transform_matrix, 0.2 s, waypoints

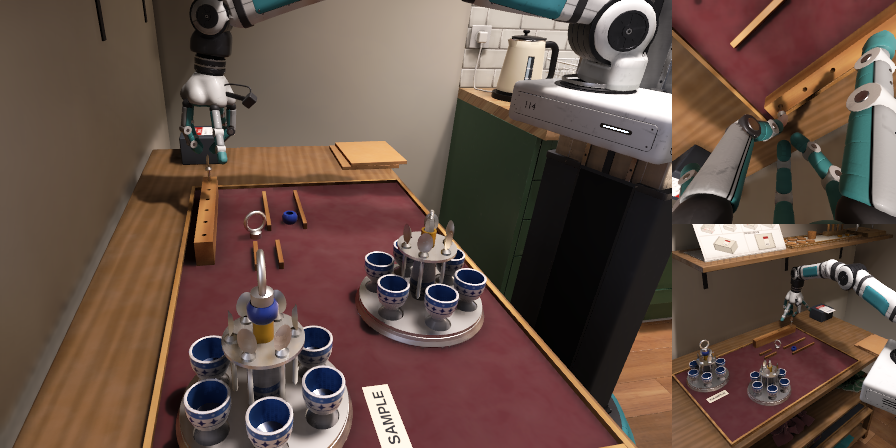R 748 -355 130, 13 -3 -99, 96 -26 14, 15, tips 0 -15 147, 111 -36 131, 10 13 147, -9 12 147, -113 -36 129. Base. Camera 937 601 431, -42 -79 -45, -89 45 4
matrix: 0.263 0.956 0.132 0.748 0.965 -0.261 -0.032 -0.355 0.004 0.136 -0.991 0.130; gripper: 0.015; thumb: 0.000 -0.015 0.147; index: 0.111 -0.036 0.131; middle: 0.010 0.013 0.147; ring: -0.009 0.012 0.147; little: -0.113 -0.036 0.129
base: 0.000 0.000 0.000

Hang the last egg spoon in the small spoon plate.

matrix: 0.244 0.960 0.136 0.749 0.970 -0.241 -0.033 -0.354 0.001 0.140 -0.990 0.118; index: 0.114 -0.037 0.128; middle: 0.010 0.014 0.147
